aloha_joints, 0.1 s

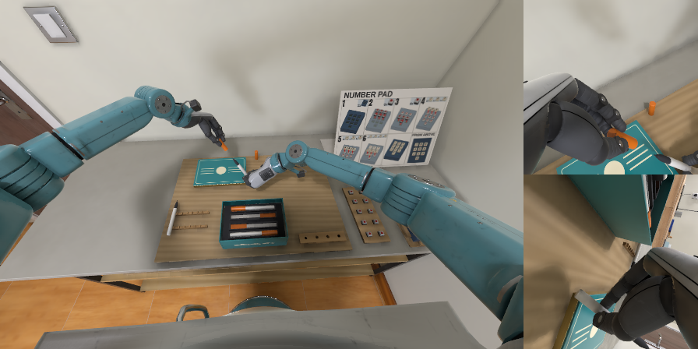R joints 60 20 -74 68 106 -43 -135, 548 20 864, 62 48 -62, -69 71 -14, 0, tips 15 35 124, 16 56 125, 7 45 63. L joints 78 31 -75 71 81 -53 39, 615 109 978, -21 -46 -86, -98 13 17, 5, tips 15 -36 124, 24 -55 125, 6 -57 125. Torso joints 341. Base. Camera 132 -5 1391, 62 -4 -78, -6 -100 0
[1.366, 0.543, -1.316, 1.231, 1.420, -0.925, 0.687, 0.06, 0.015, -0.036, 0.124, 0.024, -0.055, 0.125, 0.006, -0.057, 0.125, 1.048, 0.347, -1.293, 1.179, 1.854, -0.749, -2.361, 0.00, 0.015, 0.035, 0.124, 0.016, 0.056, 0.125, 0.007, 0.045, 0.063, 0.341, 0.000, 0.000, 0.000]

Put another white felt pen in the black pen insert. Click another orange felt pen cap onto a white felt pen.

[1.326, 0.519, -1.302, 1.254, 1.421, -0.893, 0.744, 0.00, 0.015, -0.047, 0.121, 0.023, -0.051, 0.123, 0.006, -0.052, 0.122, 1.005, 0.343, -1.203, 1.077, 1.930, -0.833, -2.630, 0.00, 0.017, 0.046, 0.120, 0.018, 0.046, 0.122, 0.007, 0.045, 0.063, 0.341, 0.000, 0.000, 0.000]
